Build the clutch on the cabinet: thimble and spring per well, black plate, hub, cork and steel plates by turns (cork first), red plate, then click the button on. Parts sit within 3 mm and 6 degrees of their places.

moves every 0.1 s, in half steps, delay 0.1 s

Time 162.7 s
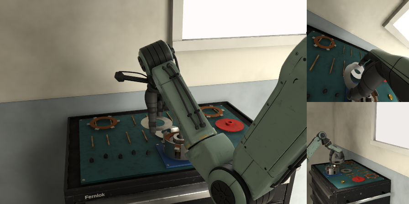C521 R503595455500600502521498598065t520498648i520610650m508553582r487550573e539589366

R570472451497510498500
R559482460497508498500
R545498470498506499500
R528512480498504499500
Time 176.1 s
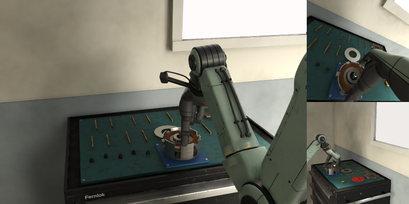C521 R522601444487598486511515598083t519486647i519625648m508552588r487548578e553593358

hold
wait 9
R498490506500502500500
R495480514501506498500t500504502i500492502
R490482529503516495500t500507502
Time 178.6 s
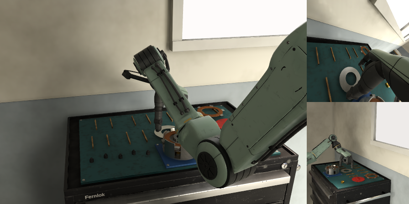C521 R512605474502600500562499578065t520498650i519613651m508552589r486549579e535582379

Rt500493498i500508498m500500502r500500502
R500502500t500489498
Rr500500503
hold
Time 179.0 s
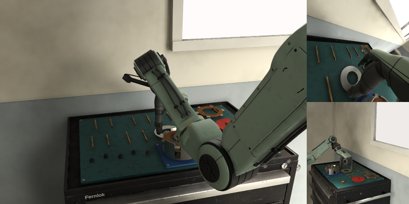C521 R512607474501600501562499578064t519500649i520613650m508552589r487548579e536583378

hold
hold
R498510499
R498520499
R498526499
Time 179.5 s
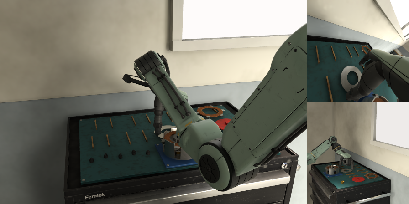C521 R512608474501600501562499578069t520496649i519616649m508552590r487549580e536583378

R498526499
R500520500
R500512500
R500506500
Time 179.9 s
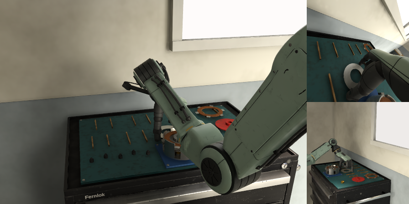C521 R511614474501600501562499578069t520496649i519616649m508552590r487549580e537584377

hold
hold
Rt500501500i500496501
Rt500505500i500493501
Ri500494500
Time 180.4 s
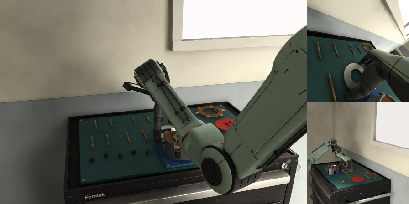C521 R511614474501600501562499578069t519496649i519616650m508552590r487549580e537584377

Ri500496500
Rt500506500i500496500
Rt500504501i500497501
Rt500506501i500495501m500500497r500500497
Rm500499496r500500496
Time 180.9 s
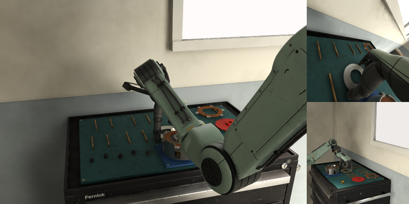C521 R511614474501600501562499578065t519498648i519611650m508552589r487549580e537584377

R500504500501500498500t500507501
Rm500500496r500500497
Rt501507501r500501497
R503504499
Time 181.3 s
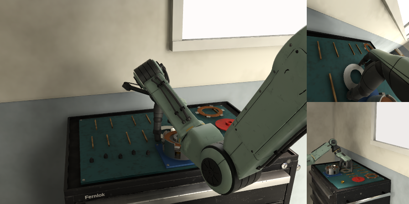C521 R511614474501600501562499578064t519498649i519610650m508552584r487549575e537584377

R503502499m500501498r500501498
R502496501
R502488501
R500476500
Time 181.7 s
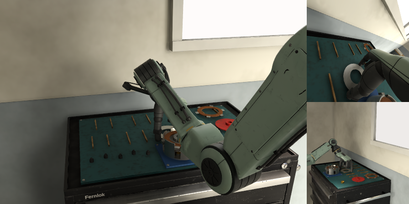C521 R511613474501600501562499578064t520499649i519610650m508553582r487550573e537584377

R500452500
R499428497
R503420485500496500500
R509428470500488500500
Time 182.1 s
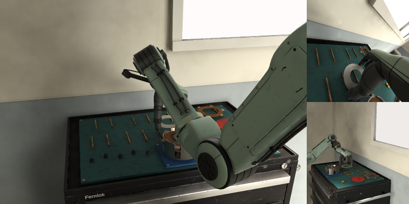C521 R511601473501600502562498578064t520499649i519610650m508553582r487550573e535582379

R515452442500480500500
R521476420498472499500
R523492406498468499500
R523500409497468501500
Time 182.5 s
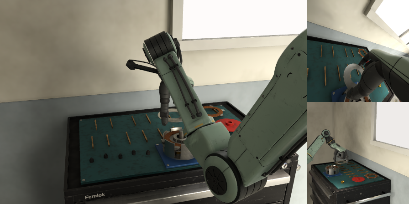C521 R515592460501600502548498588064t520499649i519610650m508553582r487550573e538586373

R519502423497472501500
R513502441497478501500
R508506464498486499500
R504510483498494499500t499505500i501495500m500500499
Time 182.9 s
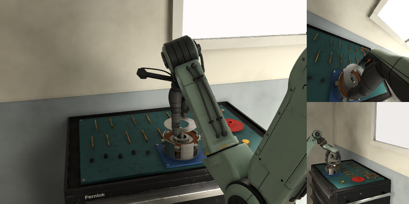C521 R519592444500600502530498595064t520499649i519610650m508553582r487550573e546592359

R502508494
R501504498
R500502500
hold
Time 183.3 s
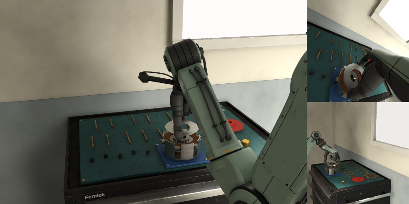C521 R519594443501600501529499596064t519499648i520610650m508553581r487550573e548593357

hold
hold
hold
R500508500
R501518498
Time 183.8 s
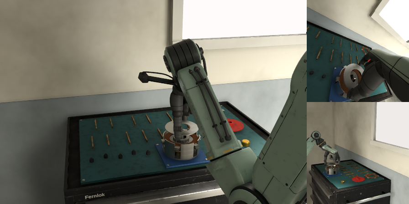C521 R519594443501600501529499596064t519499648i520610650m508553581r487550573e548593357

R501526498
R500530500t501506501i500495501
R500522500
R500514500t501504501i500496501
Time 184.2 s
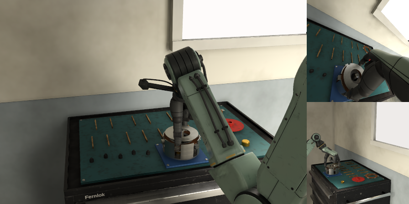C521 R519599443501600501529499596064t519499648i520610650m508553581r487550573e550594354

R500506500t500501500i500498500
Rt499500500i500500499
Rt499499500i500501500
Ri500501500
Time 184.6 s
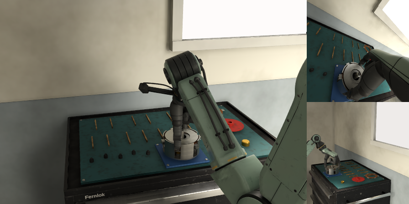C521 R519601443500600501529499596065t519498648i520611650m508553581r487550573e550594353

Rt500498500i500501500
Rt500496500i500503500
Rt500491500i500509500m500500503r500499502
Rt500491499i500511499m500500505r500499504
Rt501492498i500508498m500500506r500499505
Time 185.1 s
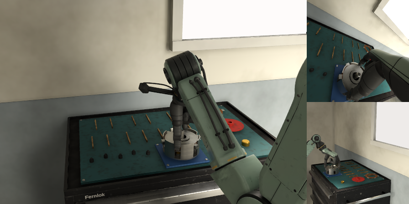C521 R519601443500600501529499596071t519495649i520616650m508553581r487550573e550594353

R500502500502500501500i500501500m500500505r500500505
Rt501499500i500499500r500500503
Rt500503502m500500502r500500502
Rt500504502
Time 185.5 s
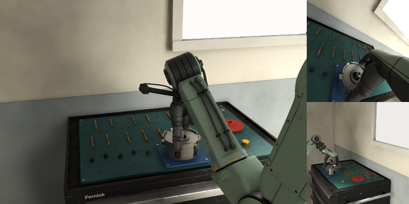C521 R519601443500600501529499596081t519487647i520621650m508553588r487549579e551594352

Rt500504501
R500496500t500503501
R500482500
R502464504500498500500
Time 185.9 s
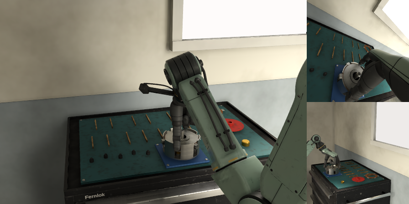C521 R519601443500600501529499596077t520491648i520620650m508553589r487549580e551594352

R510444521502496501500
R521438541503496499500t500499500i500501500
R533464566501496498500t500496499i500504499
R542498584500494500500
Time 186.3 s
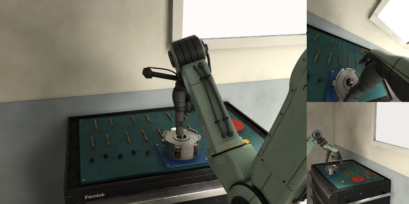C521 R521590447500600503527497596076t520491649i520621650m508553589r487549580e547592360

R547518590500494500500
R546524589500494500500
R544526588500494500500
R544528588500494500500
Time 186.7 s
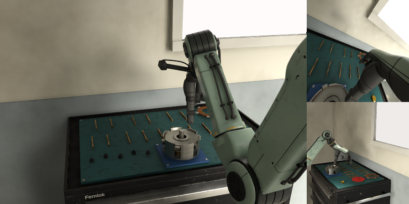C521 R531592466500600502522499598082t519488648i520624649m508553589r487549580e549589372

R544528588503494499500
R546528589503496499500
R546528589503496499500
R543526590503494499500
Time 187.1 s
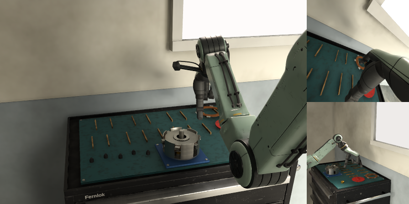C521 R541598486500600501518499598082t519488648i520624649m508553589r487549580e553584382

R543528590502494501500
R544528588502494501500
R542526584503494499500
R536522575503496499500
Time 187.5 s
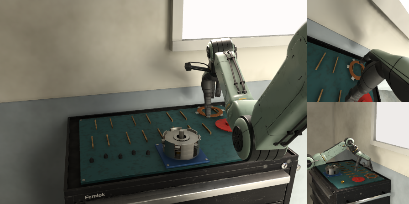C521 R550603506500600500513500599082t519488648i520624649m508553589r487549580e557577395

R526516551503498499500
R514510529503498499500
R505506513
R501502506
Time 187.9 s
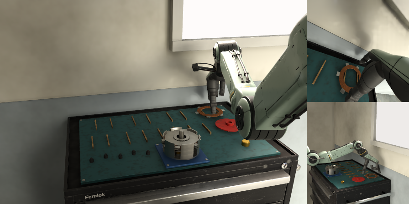C521 R557607518500600500510500599082t519488648i520624649m508553589r487549580e560570404

hold
R500502500500500500500
hold
hold
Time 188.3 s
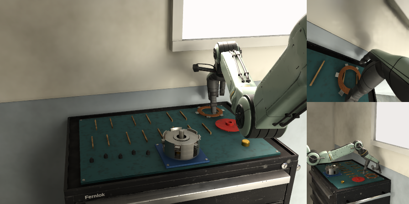C521 R557607519500600501510499599082t519488648i520624649m508553589r487549580e560569404

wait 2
R500510500500502500500
R502520501
R501528498500502500500
R501526498
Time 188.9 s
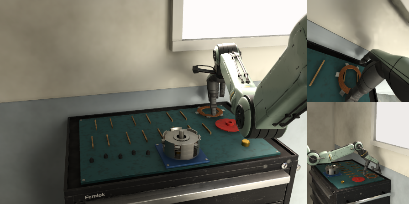C521 R557610519500600501511499599082t519488648i520624649m508553589r487549580e560570404

R500520500
R500512500
R500506500
hold
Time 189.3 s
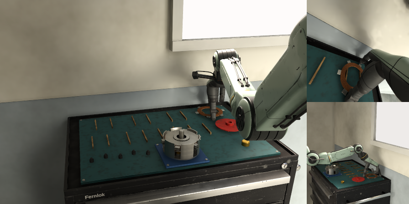C521 R557614519500600501512499599082t519488648i520624649m508553589r487549580e560570403

Rt500505501i500494501
Rt500509501i500491501
Ri500492501
Rt500506500i500493500
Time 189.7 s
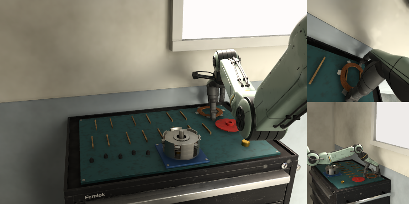C521 R557614519500600501512499599074t519492648i520618650m508553589r487549580e560570403

Rt500503501i500495501
Rt500507502i500492502m500500497r500500497
Rt500508502m500500496r500500496
Rt500510502i500491502
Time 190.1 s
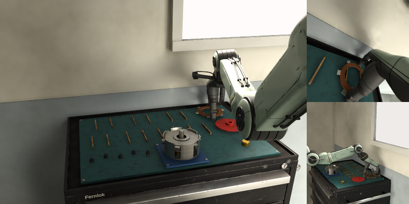C521 R557614519500600501512499599073t519493648i520616650m508553587r487549578e560570403

Ri500491501m500500496r500500497
Rm500500496r500500497
hold
Rm500500496r500501497
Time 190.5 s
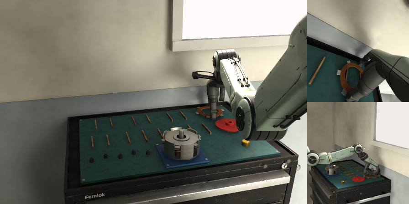C521 R557614519500600501512499599072t519493649i519616650m508553582r487549574e560570403

R500500500
R500496500m500500496r500501497
R500486500
R498478496m500501498r500501497
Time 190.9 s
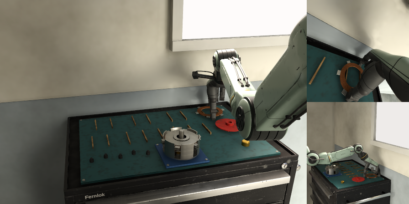C521 R557614519500600500512500599072t519493649i519616650m508553578r487550571e560570403

R489476480
R479476459
R469474433501500503500
R460472412
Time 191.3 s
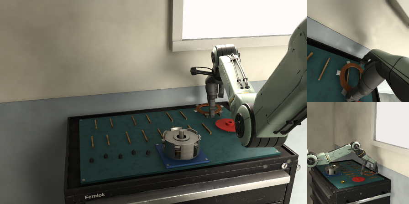C521 R554608512500600501512499599072t519493649i519616650m508554577r487551568e559573400

R454474404499500504500
R453474402
R453474402
R454472404498500503500
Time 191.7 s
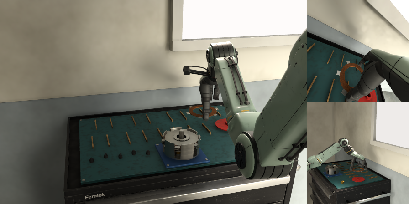C521 R544602491498600503512498599072t519493649i519616650m508554577r487551568e556583385

R454472404
R454472404498498503500
R453474402498498503500
R452474404498500503500
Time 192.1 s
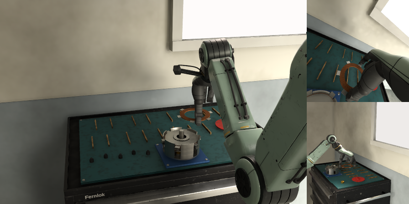C521 R534596470495600503512497599072t519493649i519616650m508554577r487551568e554589371

R455474406496500502500
R457476410496498502500
R465484428498498503500
R474496446498500503500
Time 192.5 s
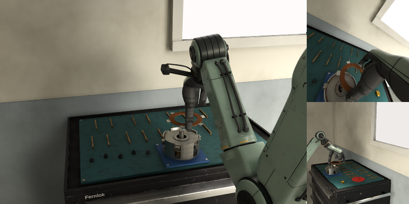C521 R524590450493600503511498599072t519493649i519616650m508554577r487551568e552593361

R485508468
R493516488
R498512499
R500506500
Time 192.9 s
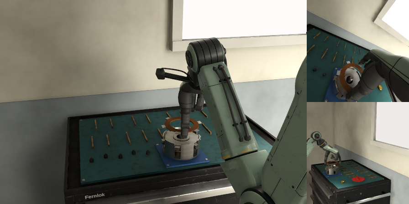C521 R521592444492600502512499599072t519493649i519616650m508554577r487551568e552594355

R500502500
hold
hold
R500500500
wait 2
R501508498
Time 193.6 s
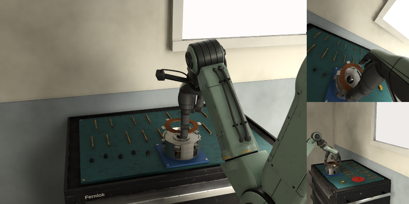C521 R521593444492600502511499599072t519493649i519616650m508554577r487551568e553594355

R503516499497500501500
R502518501494500501500
R501516503493500503500
R501518503491500503500
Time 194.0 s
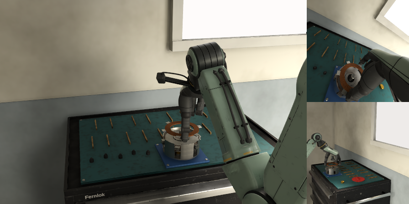C521 R522596444492600500511501599072t519493649i519616650m508554577r487551568e553594354

R501518503489500505500
R501516503489500505500
R502514501491500503500t500507501i501493501
Rt500502500i500498500
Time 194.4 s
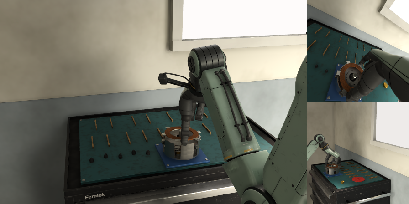C521 R522600444489599492511509599072t519493649i519616650m508554577r487551568e553594356

R500502500t500499500i500501500
hold
Rt500499500i500501500
Ri500501500
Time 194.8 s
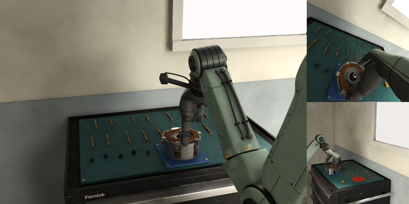C521 R522600444488599490511512599075t519492648i519617649m508554577r487551568e553594356

Rt500497500i500503500
Rt500495499i500507499m500499504r500499503
Rt500495499m500500507r500499506
Rt500498499m500500507r500499506
Rm500500507r500499507
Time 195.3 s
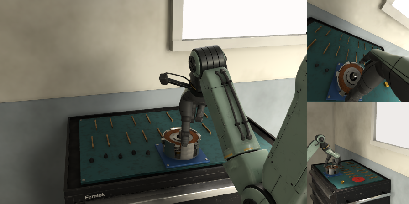C521 R522601444488599490511511599084t519486647i519624648m508553582r487550572e553594356

Rt500501500m500499506r500499506
hold
hold
hold
hold
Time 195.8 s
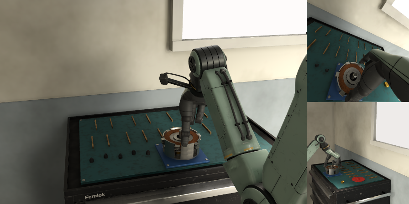C521 R522601444488599490511511599082t519487647i519625648m508552589r487549579e553594356

hold
Rm499500501
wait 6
R501484503
R505468506t500507502i500494502
R524470521501500498500t500506502
R543482539502502497500t500513503i500488503m501500498r500500499
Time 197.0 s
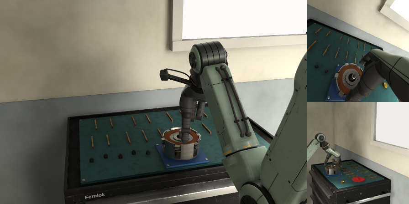C521 R522597445488599490511511599081t519488648i519624649m507552590r487549579e553593359

R558498554503504495500t500502500i500499500m501500500r500500501
R565516561505504493500t500502499i500499499
R568522563505502493500t500508501i500493501m500500499r500500499
R570522565506502495500t500499500i500501500m499500500r500499500
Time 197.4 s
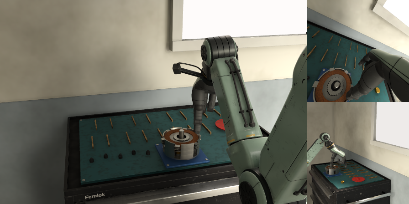C521 R534596456491599492513509599069t520496649i519617650m508552589r487548580e554592365

R570522565507504493500t500498500i500502500r500499500
R570524565507504493500m500500501r500500501
R570524565507504493500i500501499
R568522563507504493500
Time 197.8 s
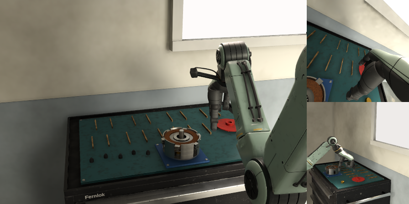C521 R549601470495600496515505599069t519496649i519617651m508552589r487548580e558590371

R563522560506502495500
R556520553506502495500
R538514536505502496500
R523506520504502498500
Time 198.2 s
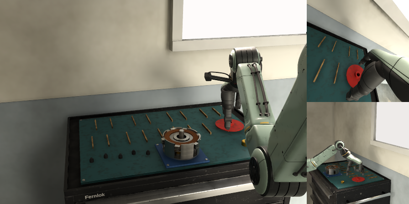C521 R564606484499600499517501598070t519496649i519617650m508552589r487548580e562587377

R510504510
hold
hold
R500500500
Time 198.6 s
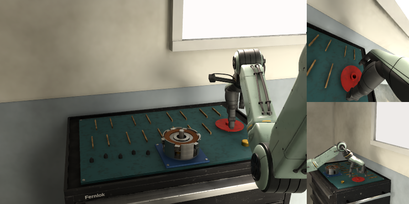C521 R567607487500600501518499598070t519496649i519617650m508552589r487548580e563587378

hold
hold
R500500500
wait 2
R500510500
R500520500
R500526500
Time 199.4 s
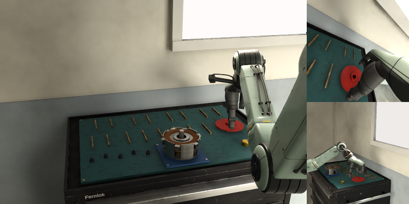C521 R567608487500600501518499598070t519496649i519617650m508552589r487548580e563587378

R500526500
R500520500
R500512500
R500506500
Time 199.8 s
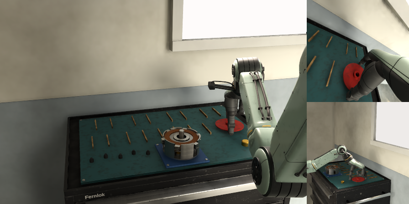C521 R567613487500600501518499598070t519496649i519617650m508552589r487548580e563588376

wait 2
R500502500
R500500500i500498500
Rt500504500i500495500
Ri500495500
Ri500495500
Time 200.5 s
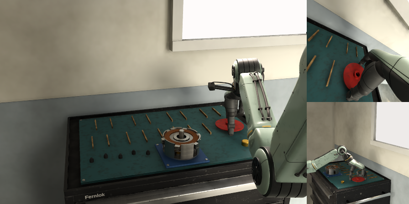C521 R567614487500600501518499598068t519496649i519613650m508552589r487548580e563588376

Rt500504500i500501500
Rt500502500i500497500
Rt500508501i500492501m500500498r500500498
Rt501512501i501486501m500500496r500500496
Rt501514501i501487501
Rt501515501i501486501m500500496r500500496
